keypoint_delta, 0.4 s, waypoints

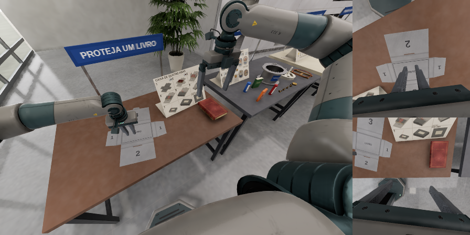R 166 315 453, 0 100 0, 93 0 36, 128. L -258 551 386, -5 98 18, -96 0 -27, 26. Base. Camera 688, 0 74 67, 100 0 0

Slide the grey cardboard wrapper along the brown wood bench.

R499501500501500500501500500 L507600495504499508495498504
